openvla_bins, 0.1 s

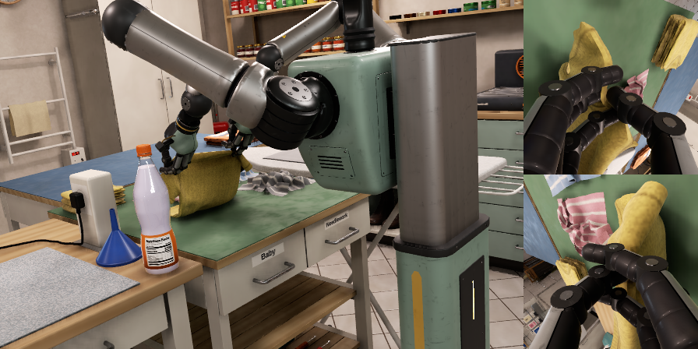R -89 -87 1696, -40 67 62, 49 73 -47, 0, tips 0 9 139, 23 -15 139, 0 22 152, -23 -14 138. L -251 -23 1526, -39 67 63, -70 -66 27, 0, tips 0 5 144, 23 1 144, 0 -12 148, -23 6 144. Base. Camera 1347, -10 -97 -24

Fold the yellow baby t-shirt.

135 136 124 126 129 126 0 128 128 128 128 128 128 128 128 128 128 128 128 135 136 124 126 129 127 0 128 128 128 128 128 128 128 128 128 128 128 128 128 128 128
